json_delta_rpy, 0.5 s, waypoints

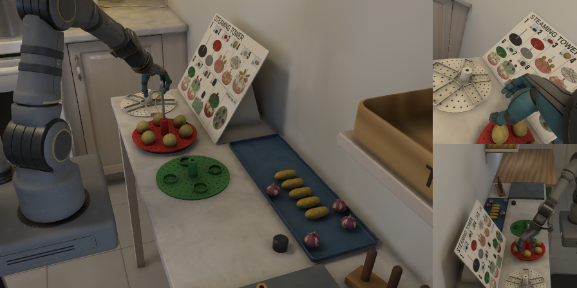R 371 384 103, -6 16 -99, 93 36 0, 45, tips 13 11 105, 18 68 106, 3 68 106. Base. Camera 145 -779 639, 29 80 -53, 94 -34 1

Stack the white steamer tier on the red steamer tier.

{"arm": {"position": {"x": 1.8, "y": 104.6, "z": -5.3}, "rotation": {"roll": 15.6, "pitch": 5.9, "yaw": 16.6}, "thumb": {"thumb_x": 0.1, "thumb_y": 0.1, "thumb_z": 0.0}, "index": {"index_x": 0.0, "index_y": 0.3, "index_z": 0.0}, "middle": {"middle_x": 0.0, "middle_y": 0.2, "middle_z": -0.1}}, "base": {"forward": 0.0, "left": -0.1, "turn_left": 0.0}}
